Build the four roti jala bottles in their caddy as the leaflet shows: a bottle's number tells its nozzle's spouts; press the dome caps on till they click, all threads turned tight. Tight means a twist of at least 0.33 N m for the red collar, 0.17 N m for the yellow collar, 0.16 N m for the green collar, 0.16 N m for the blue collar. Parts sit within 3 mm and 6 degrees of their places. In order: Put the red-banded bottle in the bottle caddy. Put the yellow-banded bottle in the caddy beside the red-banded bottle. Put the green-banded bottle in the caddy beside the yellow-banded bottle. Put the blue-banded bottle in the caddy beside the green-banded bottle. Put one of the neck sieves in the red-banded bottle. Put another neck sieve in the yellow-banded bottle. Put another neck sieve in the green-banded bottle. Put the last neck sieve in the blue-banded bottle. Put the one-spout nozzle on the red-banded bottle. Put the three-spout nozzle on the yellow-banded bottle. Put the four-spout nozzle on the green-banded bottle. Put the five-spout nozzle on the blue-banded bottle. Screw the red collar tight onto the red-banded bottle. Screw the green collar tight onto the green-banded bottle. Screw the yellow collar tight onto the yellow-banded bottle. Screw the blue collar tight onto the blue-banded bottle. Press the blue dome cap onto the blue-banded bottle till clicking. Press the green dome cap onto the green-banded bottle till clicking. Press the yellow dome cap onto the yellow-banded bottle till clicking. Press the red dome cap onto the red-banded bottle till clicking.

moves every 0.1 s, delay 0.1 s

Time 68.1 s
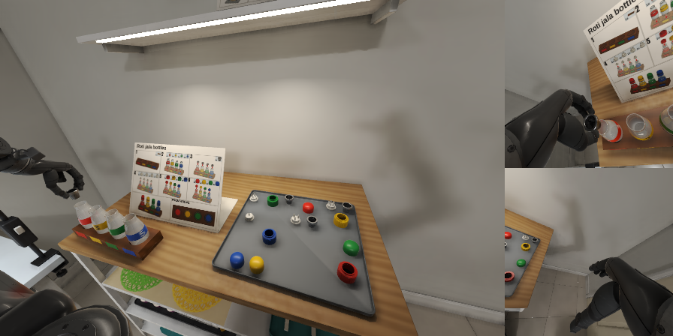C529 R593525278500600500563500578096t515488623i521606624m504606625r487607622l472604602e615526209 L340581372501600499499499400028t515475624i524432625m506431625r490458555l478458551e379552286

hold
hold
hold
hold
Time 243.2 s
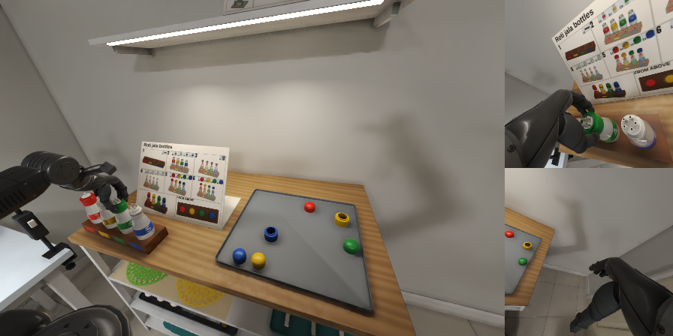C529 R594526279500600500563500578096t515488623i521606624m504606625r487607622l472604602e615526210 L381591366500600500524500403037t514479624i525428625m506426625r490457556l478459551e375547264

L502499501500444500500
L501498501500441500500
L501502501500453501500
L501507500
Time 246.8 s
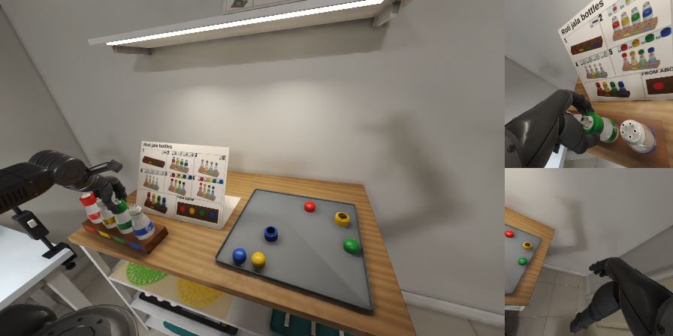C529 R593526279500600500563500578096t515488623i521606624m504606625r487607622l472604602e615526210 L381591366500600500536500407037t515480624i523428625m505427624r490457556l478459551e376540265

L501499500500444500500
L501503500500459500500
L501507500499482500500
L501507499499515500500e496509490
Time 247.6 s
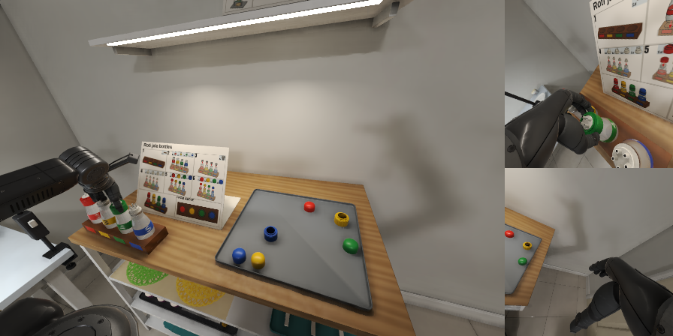C529 R593526279500600500563500578096t515488623i521606624m504606625r487607622l472604602e615526211 L380592366500600501561501421037t515480624i523428625m505427624r490457556l478459551e376542270

L501505501500550499500e496522489
L501505501500550499500e496529499
L501505501500551500500e497531510
L501505501500551500500e499530523
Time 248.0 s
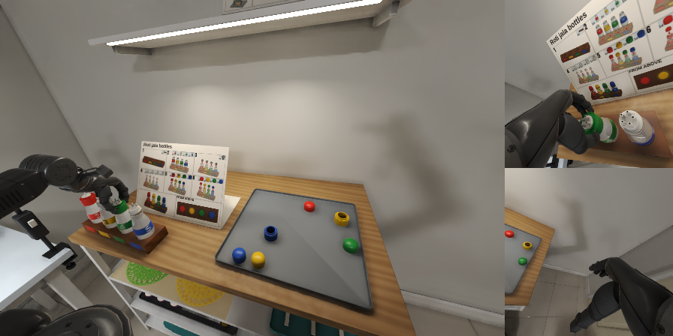C529 R593526279500600500563500578096t515488623i521606624m504606625r487607622l472604602e615526211 L380592366500600500500500400037t515480624i523428625m505427624r490457556l478459551e374549265

L500505501500554500500
L501505501500558499500
L501505502499563499500
L501505502500564499500t501470492i499513497m501513497
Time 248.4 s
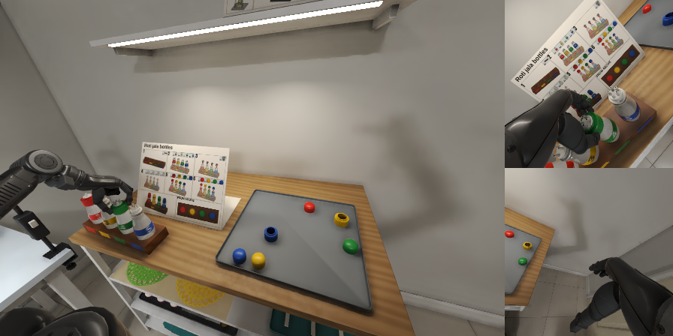C529 R594526279500600500563500578096t515488623i521606624m504606625r487607622l472604602e615527211 L380593366500600500437500423037t515480624i523428625m505427624r490457556l478459551e375559276

L502502502500554499500
L502498501500532499500
L502496501500503500500
L501496501500471500500
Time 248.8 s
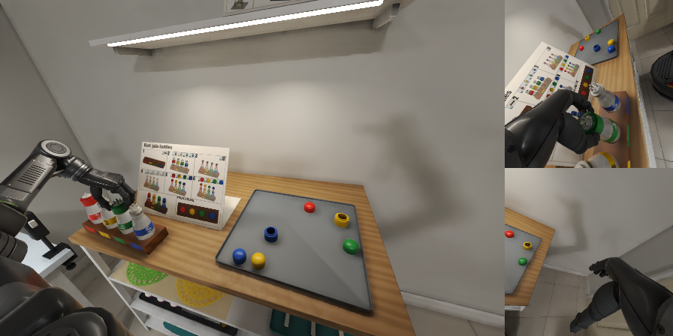C529 R593526279500600500563500578096t515488623i521606624m504606625r487607622l472604602e615527210 L381592366501600499402500478037t515480624i524429625m507427625r490457556l478459551e382558295

L502497499500449500500
L502498498501440500500
L502498498501440499500e487496444
L502498500502443499500t504471492m499515495
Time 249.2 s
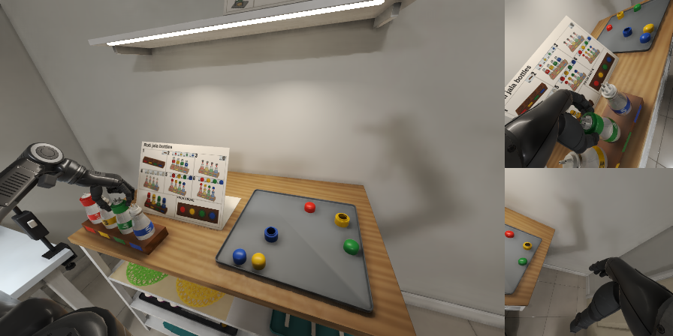C529 R594526279500600500563500578096t515488623i521606624m504606625r487607622l472604602e616527210 L381592366499600499426499432037t513479624i524428625m507426625r490457556l478459551e377558279

L502498501501446499500
L502498501501449500500e500472476
L502498500501450500500
L502498500501451500500t505471491
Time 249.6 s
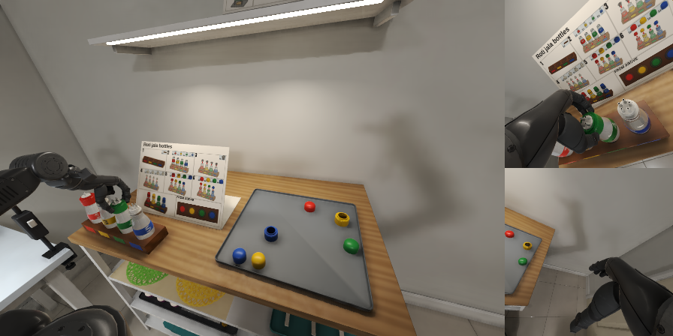C529 R593525278500600500563500578096t515488623i521606624m504606625r487607622l472604602e615526210 L380591366500600499489499401037t514480624i524428625m506426625r490457556l478459551e375550265

L502499500501452500500
L501499500500452500500
L501499500500447500500
L501499501500444500500
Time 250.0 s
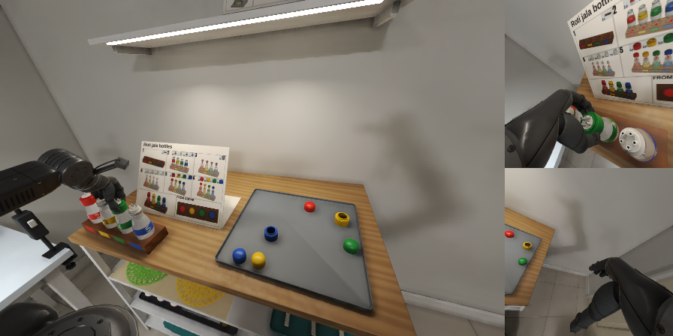C529 R593526278500600500563500578096t515488623i521606624m504606625r487607622l472604602e615526210 L380591366500600500550500413037t516479624i524428625m506426625r490457556l478459551e377539267

L502503501501457500500
L501507500
L501507499500512500500
L501506499499539500500
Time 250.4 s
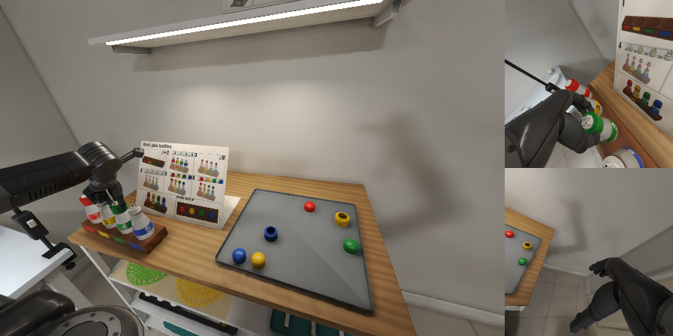C529 R593526278500600500563500578096t515488623i521606624m504606625r487607622l472604602e615526210 L380592366500600501588501452037t515479624i524428625m506426625r490457556l478459551e379536277

L501506499499552500500
L501506499499552499500e496502470
L501506500499549499500t501471492e496506479
L501506501499547499500e494518488
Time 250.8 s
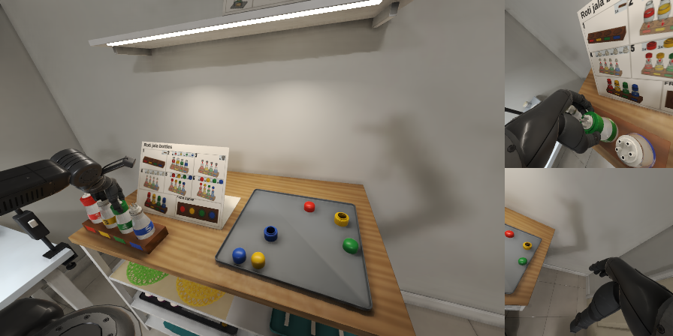C529 R593526279500600500563500578096t515488623i521606624m504606625r487607622l472604602e615526211 L381592366500600501549501413037t517479624i524428625m506427624r490457556l478459551e377536268

L501506501500546499500e492530495
L501506501500546499500e493537504
L500506501500548500500e495539514
L501506502500550500500
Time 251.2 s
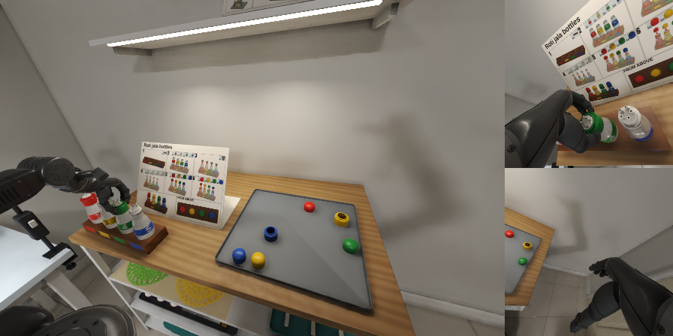C529 R593526279500600500563500578096t515488623i521606624m504606625r487607622l472604602e615526211 L380592366500600500492500400037t517480624i524428625m506427624r490457556l478459551e375545265

L501505502500555500500t500470491m500513496
L501505502500560499500
L501505502500563499500
L501505502500563499500
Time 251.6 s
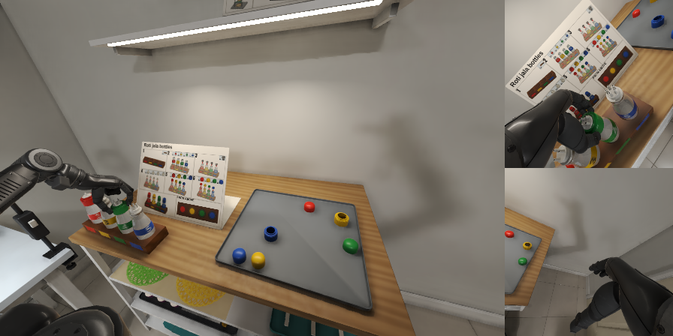C529 R593526279500600500563500578096t515488623i521606624m504606625r487607622l472604602e615526211 L380592366500600500431500428037t516480624i524428625m506427624r490457556l478459551e376556278

L502505502500545499500
L502505502500524499500
Lt502470491
hold
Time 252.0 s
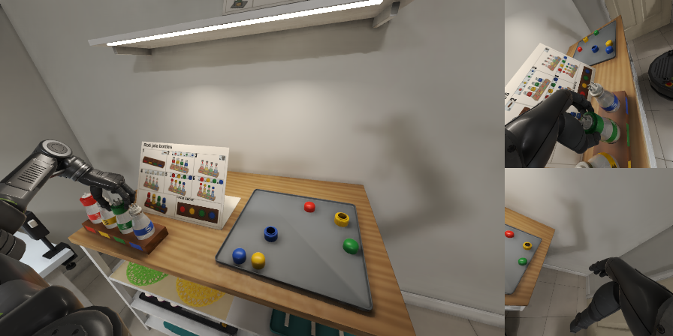C529 R593526279500600500563500578096t515488623i521606624m504606625r487607622l472604602e615526210 L380593366501600500402500479037t516480624i524428625m506427624r490457556l478459551e382557295

hold
hold
L502500502
L501496502500497500500
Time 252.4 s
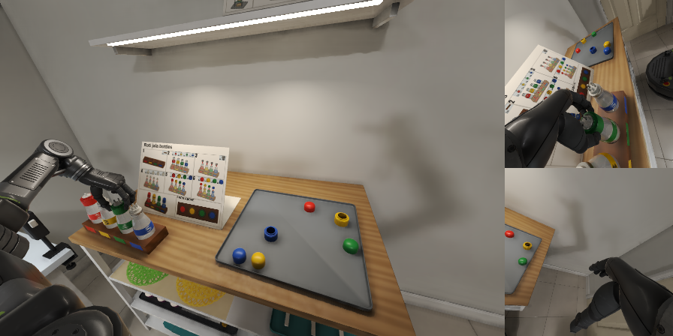C529 R593526279500600500563500578096t515488623i521606624m504606625r487607622l472604602e615526211 L380593366500600499402500481037t517480624i524428625m506427624r490457556l478459551e382557296

L501496502500481500500
L502496501501462500500
L502497498501449499500t501474492i498512497m500512496
L502498498502446499500t501470491i498514497m500513496
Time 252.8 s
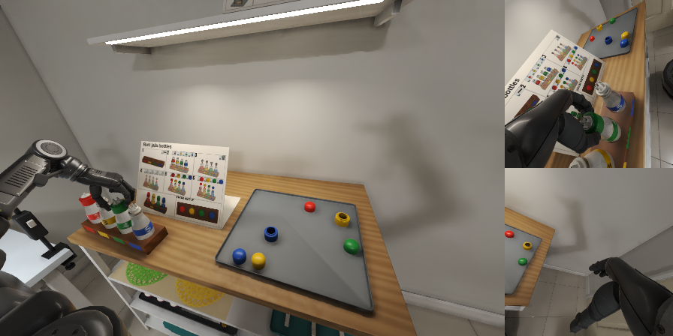C529 R594526278500600500563500578096t515488623i521606624m504606625r487607622l472604602e615526209 L380592366499600499413499452037t517480624i524428625m506427625r490457556l478459551e379556288

L502498499501446499500
L502498500501447500500
L502498500501449500500t502471491m500514495
L501498500501451500500e503467477
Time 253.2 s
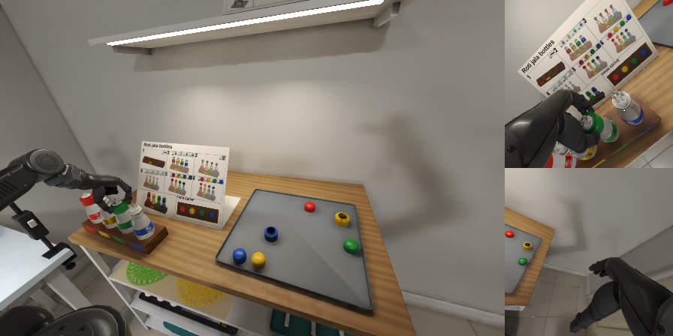C529 R594526278500600500563500578096t515488623i521606624m504606625r487607622l472604602e615526210 L381592366500600499464499407037t516479624i524428625m506426625r490457556l478459551e375552270

L501498500501453500500
L501498501501453500500e508465499
L502501501501460500500e505480504
L502505501501476500500
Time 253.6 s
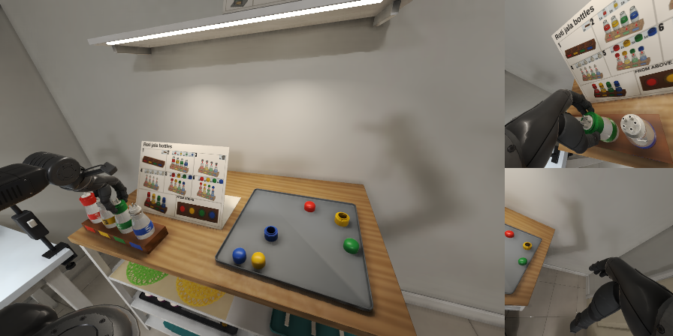C529 R593525278500600500563500578096t515488623i521606624m504606625r487607622l472604602e615526210 L380591366500600500525500403037t516479624i524428625m506427625r490457556l478459551e377538264

L501509500e498508503
L501510499
L501511500499507499500
L501511500499523499500
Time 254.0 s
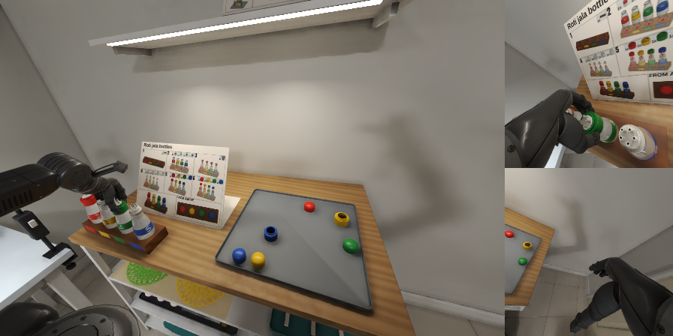C529 R593526279500600500563500578096t515488623i521606624m504606625r487607622l472604602e615526211 L380593366500600502537502407037t515479624i524428625m506426624r490457556l478459551e377538266

L500510501499537500500e494525496
L500510501499545500500e494534501
L501510501498548500500e495538510
L501510501499550500500
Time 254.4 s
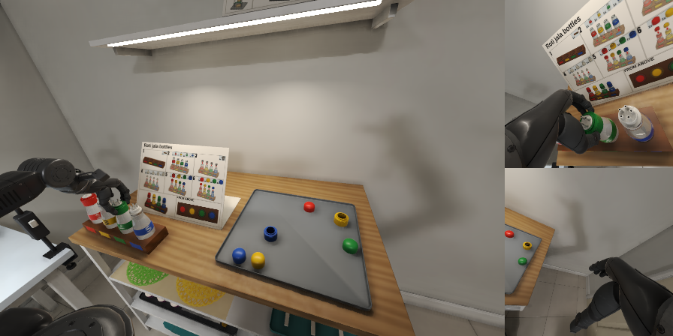C529 R593526279500600500563500578096t515488623i521606624m504606625r487607622l472604602e615526211 L380593367500600501493501400037t516479624i524428625m506427624r490457556l478459551e375545265

L501510502499553500500
L501510502499555500500
L501510502499555500500
L501509502499555499500
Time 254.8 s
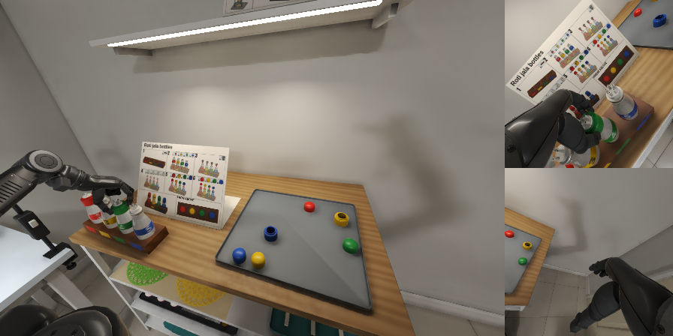C529 R593526279500600500563500578096t515488623i521606624m504606625r487607622l472604602e615526211 L380593367500600500432500426037t518480624i524429625m506428623r490457556l478459551e375556275

L501509502499555499500
L502509502499542499500
L502509501500523500500
L501508501500508500500
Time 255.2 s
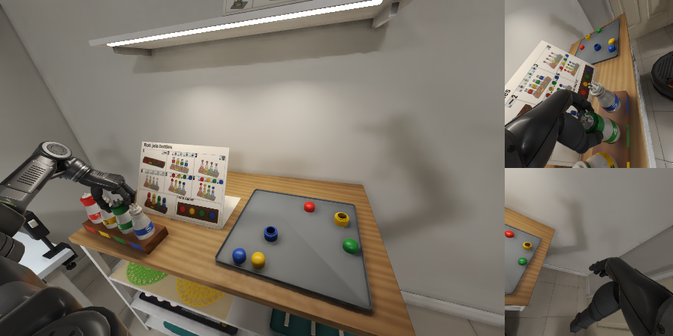C529 R593526279500600500563500578096t515488623i521606624m504606625r487607622l472604602e615526211 L380593366501600500403501477036t523480624i524429625m505430623r490457556l478459551e381557294

Lm500510498
hold
hold
L502502501
L501496501500497500500
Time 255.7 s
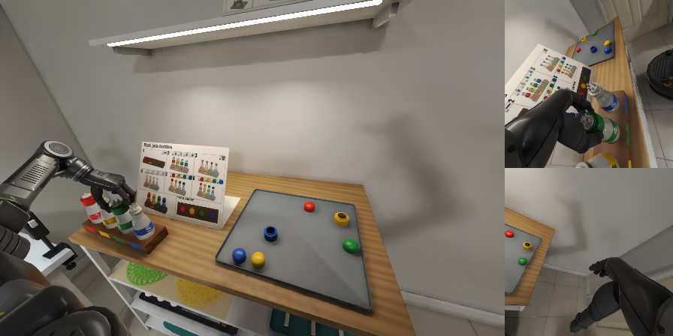C529 R593526279500600500563500578096t515488623i521606624m504606625r487607622l472604602e615526211 L380593366500600500402500480036t523480624i524429625m505430623r490457556l478459551e382557296

L501496502500478500500
L501497500501460499500
L500498493505465497500t501471491m501513495
L498497487509482495500
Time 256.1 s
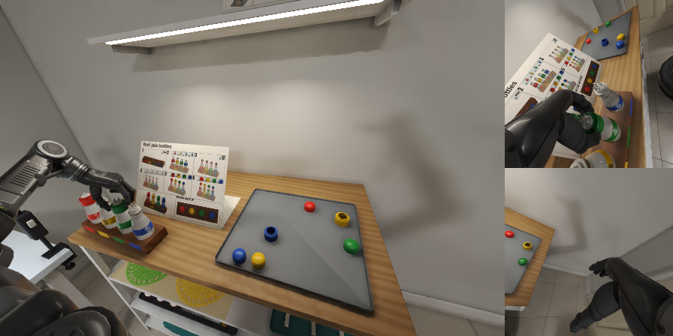C529 R593526279500600500563500578096t515488623i521606624m504606625r487607622l472604602e615526209 L380592366500600499410499457037t517480624i524428625m505427625r490457556l478459551e379557287

L495497485514496494500t504471491
L494498484516500493500t503478495i498510498m500510497l500499499
L494500483518501493500t502480496i498509498
L495501482518501493500m500509498
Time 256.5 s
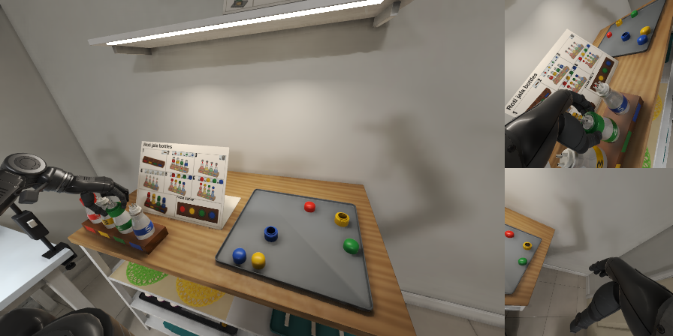C529 R594526278500600500563500578096t515488623i521606624m504606625r487607622l472604602e615526210 L379592362506599514418513444037t520480624i524428625m506428624r490457556l478458551e375562272

L495505483517500493500t501478495i498511497m500509497
L496507486515500494500t501475493i498512497m500511496
L498508491510500496500t502472492i498514497m500513496
L500508497505502499500t501471491i498515496m501513495
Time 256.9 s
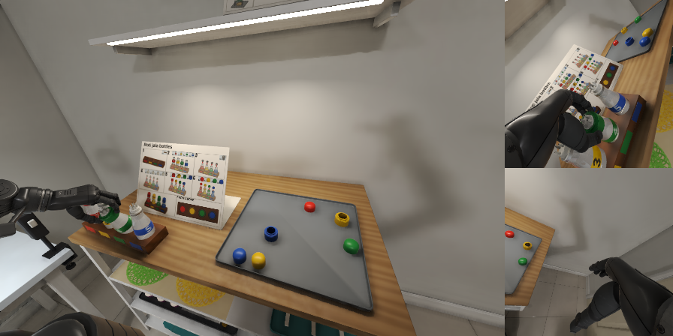C529 R594526278500600500563500578096t515488623i521606624m504606625r487607622l472604602e615526210 L377593356514592536420532449037t521479624i524427625m505428624r490457556l478458550e375572260

L501507500502512505500m501514495
L501507501503523510500t501473492i498516496
L501506501504531514500
L501505501504531514500
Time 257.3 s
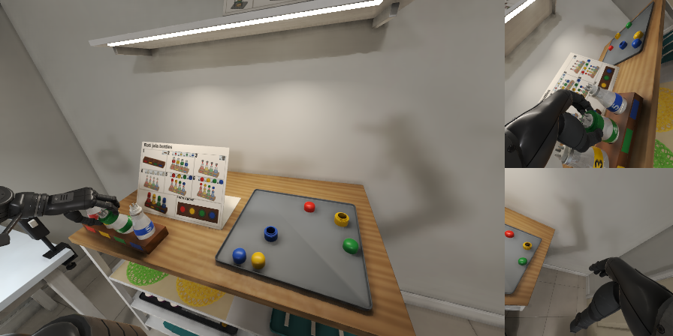C529 R593526279500600500563500578096t515488623i521606624m504606625r487607622l472604602e615526211 L377594356516590541413532463035t524477623i523426625m505427624r490457556l478458550e375574263

L500503501502522510500t495476493i499518495
L500501500500511505500
L500499501498503503500t491476494
L501497502496501503500
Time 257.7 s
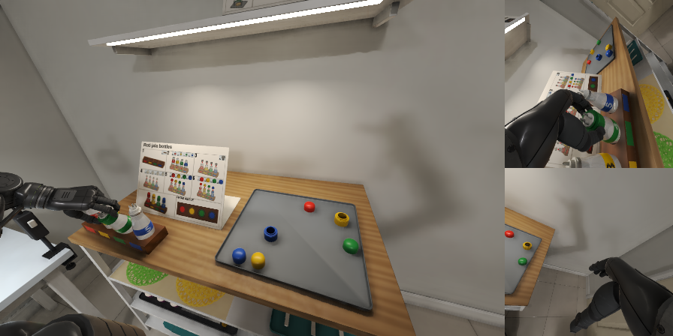C529 R593526279500600500563500578096t515488623i521606624m504606625r487607622l472604602e615526210 L377593356516590540403522490034t529476623i522426625m504429624r490457556l478458550e375571271

L503495507491501504500t491475493i499518496
L506494512487501505500t493473492i499516497
L509493517483501507500t497471491i499514497
L510495518482501508500
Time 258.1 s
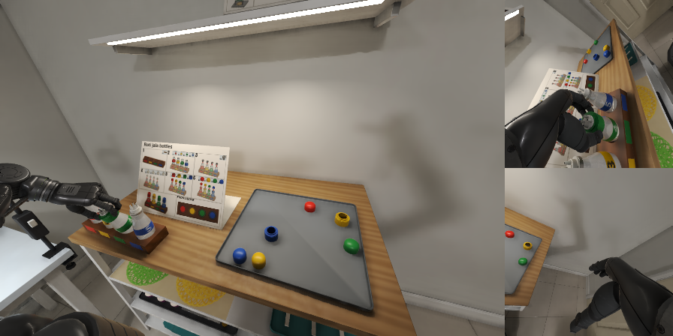C529 R593525279500600500563500578096t515488623i521606624m504606625r487607622l472604602e615526210 L377592357513594531402517489036t521480624i524428625m505428624r490457556l478458550e376566276

L509497519482500507500
L508500517483500507500
L507502514487500505500t501471491
L506502509491500504500
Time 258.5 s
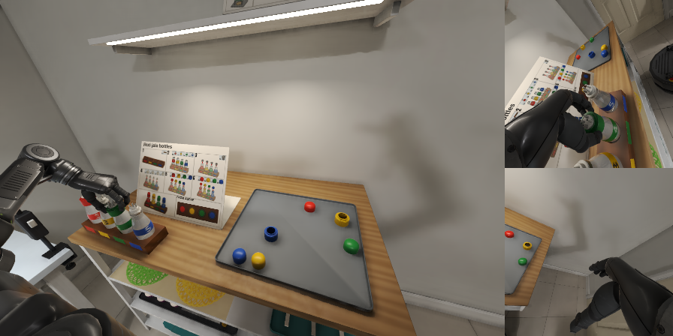C529 R594526278500600500563500578096t515488623i521606624m504606625r487607622l472604602e615526210 L379592363504600508401505487036t520479624i524428625m505428624r490457556l478458550e380559291

L503501504
L502500501
hold
hold
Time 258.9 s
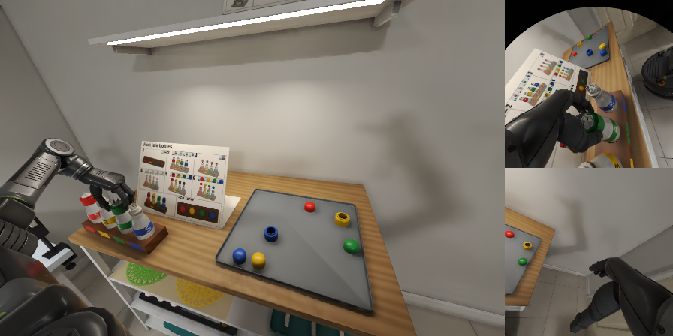C529 R594526278500600500563500578096t515488623i521606624m504606625r487607622l472604602e615526210 L380593365501600499401500487036t521479624i524428625m505428624r490457556l478458550e383558297

hold
L501498501500500500500
L501497501500496500500
L501497500500477500500
L501497498501460500500t501471491
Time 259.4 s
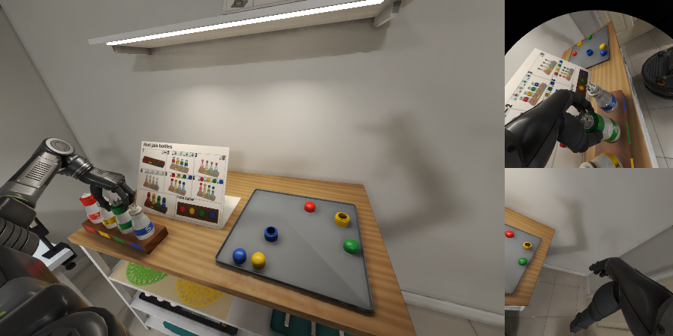C529 R594526278500600500563500578096t515488623i521606624m504606625r487607622l472604602e615526210 L380592366500600499401500486036t521479624i524428625m505428624r490457556l478458550e383558298

L499497492505464497500
L497497488509482495500
L495498485514495494500
L494499484516500494500
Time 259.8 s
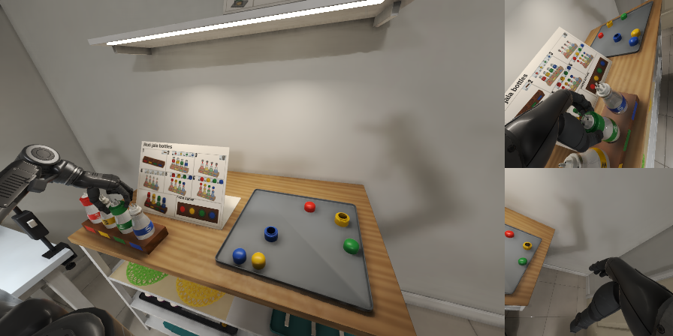C529 R594526278500600500563500578096t515488623i521606624m504606625r487607622l472604602e615526210 L380592364502600504414504449036t522479624i524428625m505428624r490457556l478458550e377560281

L494500482518500493500
L494501481519500492500
L495505482518500493500
L495509485516500494500
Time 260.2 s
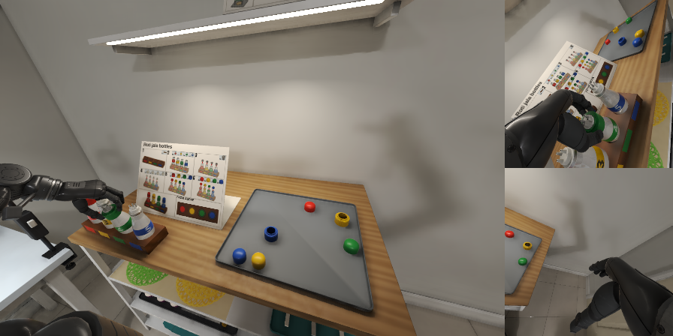C529 R594526278500600500563500578096t515488623i521606624m504606625r487607622l472604602e615526210 L378592359511596527416523451036t523479624i524428625m505428624r490457556l478458550e375568267

L498509491510500496500
L500509496504502499500
L501507500502512505500
L501507501503524511500
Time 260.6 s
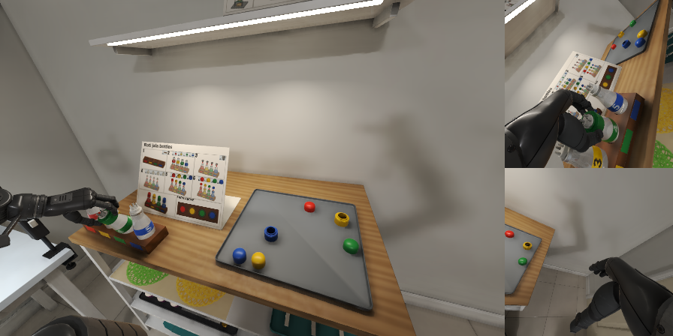C529 R593526279500600500563500578096t515488623i521606624m504606625r487607622l472604602e615526210 L376594355516590542417535456036t523478624i524427625m505428624r490457556l478458550e376577260

L501506501504531514500t499474492i498516496m500515495
L501506500504531515500
L501504499502522511500t490474492m502511497
L501501499
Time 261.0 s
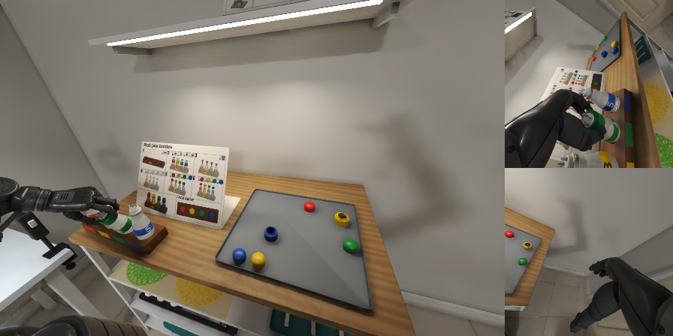C529 R593526279500600500563500578096t515488623i521606624m504606625r487607622l472604602e615526210 L376594356517589542404524487032t533476622i522426625m503431623r490457556l478458550e376573270

L500498500498504503500
L500497502496502503500
L502495506491502505500
L506494512486502506500t494474492i499516497m501513496
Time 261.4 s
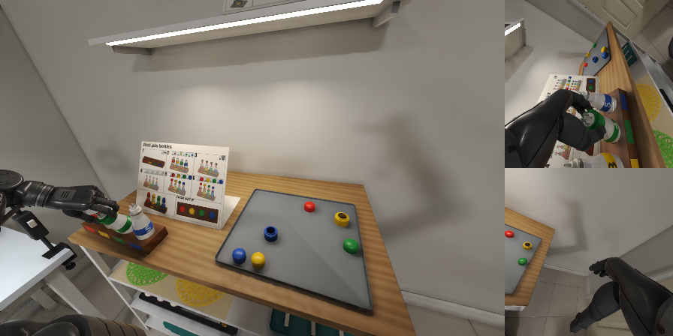C529 R593526279500600500563500578096t515488623i521606624m504606625r487607622l472604602e615526210 L376593355516590540402519495035t528476623i523426625m504428624r490457556l478458550e376571273

L509493516482501507500t499473491i498515497m501514495
L510495519481500508500t502472491
L509497519481500508500
L508500518483500507500t502472491
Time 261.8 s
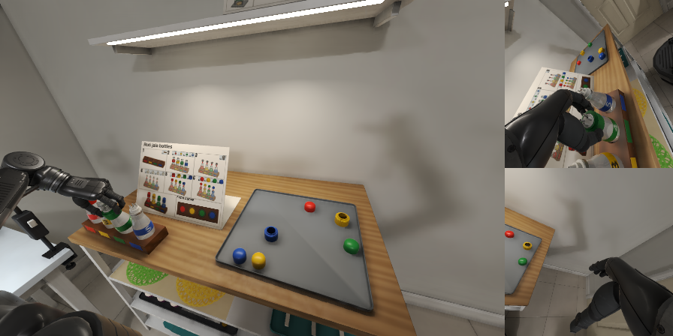C529 R594526278500600500563500578096t515488623i521606624m504606625r487607622l472604602e615526210 L378592360509598520401510494036t525477624i524426625m505427624r490457556l478458550e378563285

L507501514486500506500
L506502510491500504500
Lt499473491m500512496
L502500501499500501500
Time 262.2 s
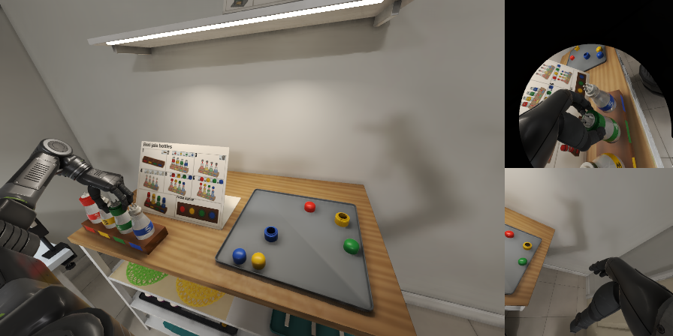C529 R594526278500600500563500578096t515488623i521606624m504606625r487607622l472604602e615526209 L380593365502600501400502493034t529477623i524426625m505429624r490457556l478458550e384559298

hold
Lt499473491i498516496
hold
Lt499486497i499508499m500505499
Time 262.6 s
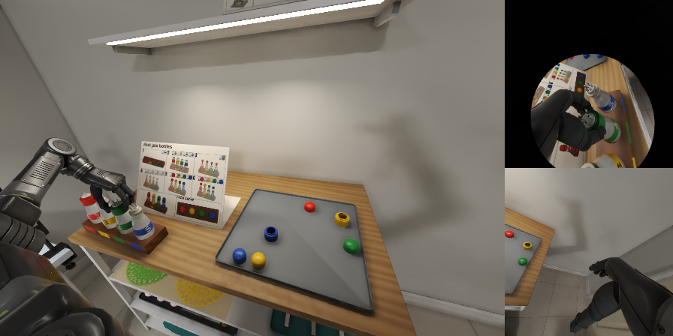C529 R594526278500600500563500578096t515488623i521606624m504606625r487607622l472604602e615526210 L380593366501600500400501493034t531477623i523426625m504430624r490457556l478458550e384558300

L500498499t498500500i501500500m500499500
Lt498501500i500499500m500498500
Lt498501500i500498500m500498500
Lt499501500i500498500m500498500
